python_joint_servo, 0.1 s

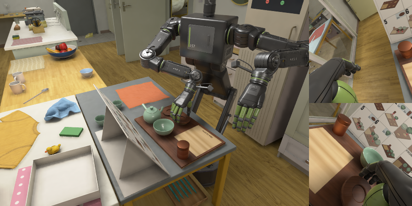R joints 69 -1 -104 98 27 -94 112, 413 100 805, 10 1 -99, 99 -10 10, 78, tips 15 -1 125, 21 92 126, 4 93 126, -13 88 122, -28 89 109. L joints 73 78 -68 105 71 -63 30, 498 405 977, 0 -1 -100, -100 -1 0, 96, tips 15 12 123, 21 -104 125, 4 -106 126, -12 -107 122, -28 -104 102. Torso joints 405. Base. Camera 1184 562 1444, -65 -55 -52, -63 78 -3
right.servo_j([1.212, -0.022, -1.818, 1.704, 0.466, -1.647, 1.946])
right.gripper.move(0.078)
right.move_thumb(0.015, -0.001, 0.125)
right.move_index(0.021, 0.092, 0.126)
right.move_middle(0.004, 0.093, 0.126)
right.move_ring(-0.013, 0.088, 0.122)
right.move_little(-0.028, 0.089, 0.109)
left.servo_j([1.276, 1.369, -1.195, 1.833, 1.232, -1.094, 0.524])
left.gripper.move(0.096)
left.move_thumb(0.015, 0.012, 0.123)
left.move_index(0.021, -0.104, 0.125)
left.move_middle(0.004, -0.106, 0.126)
left.move_ring(-0.012, -0.107, 0.122)
left.move_little(-0.028, -0.104, 0.102)
torso.move(0.405)
base.move(0.000, 0.000, 0.000)

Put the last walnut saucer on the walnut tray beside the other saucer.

right.servo_j([1.193, -0.024, -1.837, 1.688, 0.439, -1.635, 1.956])
right.gripper.move(0.064)
right.move_thumb(0.015, 0.007, 0.126)
right.move_index(0.021, 0.089, 0.126)
right.move_middle(0.004, 0.089, 0.126)
left.move_index(0.021, -0.106, 0.125)
left.move_ring(-0.012, -0.106, 0.122)
